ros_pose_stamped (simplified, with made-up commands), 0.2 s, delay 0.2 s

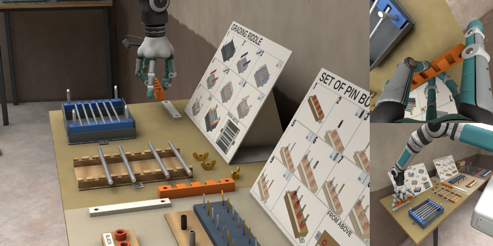R 704 98 85, 1 0 -100, 98 -20 1, 21, tips 0 -18 146, 101 -33 139, 10 16 146, -10 16 146, -98 -32 141. Base. Camera 145 -1547 578, 34 88 -33, 93 -37 -1
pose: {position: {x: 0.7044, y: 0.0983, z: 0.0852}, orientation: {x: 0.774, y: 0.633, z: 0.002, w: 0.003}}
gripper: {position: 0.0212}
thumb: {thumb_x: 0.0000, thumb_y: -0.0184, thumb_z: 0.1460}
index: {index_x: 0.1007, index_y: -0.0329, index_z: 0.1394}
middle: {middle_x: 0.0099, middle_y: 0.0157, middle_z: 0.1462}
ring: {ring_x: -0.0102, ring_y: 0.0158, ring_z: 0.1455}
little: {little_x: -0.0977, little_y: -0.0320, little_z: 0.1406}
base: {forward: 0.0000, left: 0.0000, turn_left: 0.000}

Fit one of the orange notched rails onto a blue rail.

pose: {position: {x: 0.6610, y: 0.1080, z: 0.1392}, orientation: {x: 0.639, y: 0.769, z: 0.001, w: 0.001}}
gripper: {position: 0.0066}
thumb: {thumb_x: 0.0000, thumb_y: 0.0011, thumb_z: 0.1345}
index: {index_x: 0.0952, index_y: -0.0313, index_z: 0.1422}
middle: {middle_x: 0.0029, middle_y: -0.0003, middle_z: 0.1362}
ring: {ring_x: -0.0032, ring_y: 0.0019, ring_z: 0.1375}
little: {little_x: -0.0899, little_y: -0.0293, little_z: 0.1448}
